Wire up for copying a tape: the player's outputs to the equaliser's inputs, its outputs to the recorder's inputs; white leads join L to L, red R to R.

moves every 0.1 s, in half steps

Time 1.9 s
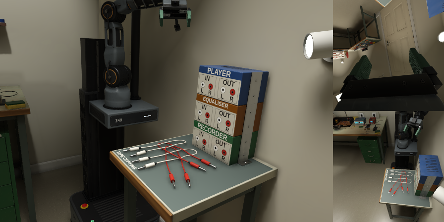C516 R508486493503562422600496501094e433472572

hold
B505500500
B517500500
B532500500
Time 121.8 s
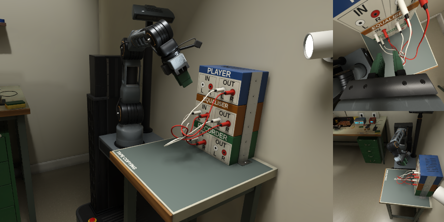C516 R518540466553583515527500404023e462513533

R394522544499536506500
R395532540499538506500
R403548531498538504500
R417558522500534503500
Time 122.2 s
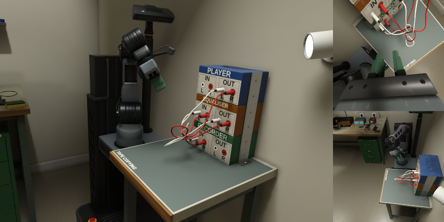C516 R496548474553585499500500400023e457515555

R433558514501528504500
R453548506500522503500
R470530501500514503500
R483516501501508502500
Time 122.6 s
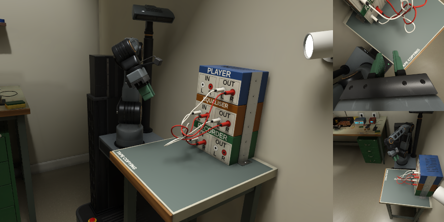C516 R487557475552585492486500401023e459518564

hold
hold
hold
hold
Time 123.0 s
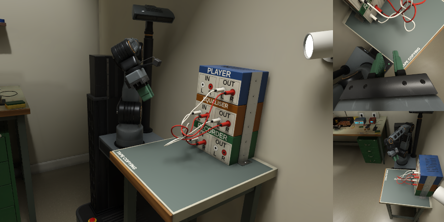C516 R487557476552585492485500401023e460518564

R500500500
hold
hold
hold
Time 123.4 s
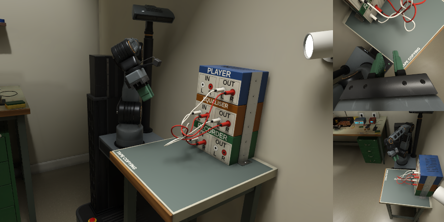C516 R487557476552585492485500401023e460518564

done
